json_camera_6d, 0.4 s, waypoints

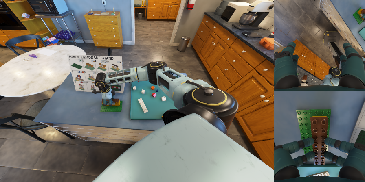R -197 75 687, 0 61 79, 0 -79 61, 20, tips 19 -18 109, 19 18 108, -19 18 108, -19 -18 109. L -465 114 14, 0 61 79, 75 -52 40, 112, tips 19 66 131, 19 -66 131, -19 -66 131, -19 66 131. Base. Head -41 52. Camera 646, 0 -61 -79
{"right": {"position": [-0.197, 0.075, 0.687], "rotation": [-1.000, 0.003, -0.003, -0.004, -0.791, 0.612], "gripper": 0.020, "thumb": [0.019, -0.018, 0.109], "index": [0.019, 0.018, 0.108], "middle": [-0.019, 0.018, 0.108], "ring": [-0.019, -0.018, 0.109]}, "left": {"position": [-0.465, 0.114, 0.014], "rotation": [-0.661, -0.595, 0.457, 0.751, -0.524, 0.402], "gripper": 0.112, "thumb": [0.019, 0.066, 0.131], "index": [0.019, -0.066, 0.131], "middle": [-0.019, -0.066, 0.131], "ring": [-0.019, 0.066, 0.131]}, "base": [0.000, 0.000, 0.000], "head": [-0.722, 0.915]}

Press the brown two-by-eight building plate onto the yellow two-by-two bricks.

{"right": {"position": [-0.198, 0.079, 0.693], "rotation": [-1.000, 0.005, -0.012, -0.011, -0.787, 0.617], "gripper": 0.005, "thumb": [0.019, -0.015, 0.107], "index": [0.019, 0.013, 0.107], "middle": [-0.019, 0.013, 0.106], "ring": [-0.019, -0.011, 0.104]}, "left": {"position": [-0.465, 0.114, 0.014], "rotation": [-0.661, -0.594, 0.458, 0.750, -0.524, 0.403], "gripper": 0.112, "thumb": [0.019, 0.066, 0.131], "index": [0.019, -0.066, 0.131], "middle": [-0.019, -0.066, 0.131], "ring": [-0.019, 0.066, 0.131]}, "base": [0.000, 0.000, 0.000], "head": [-0.719, 0.915]}
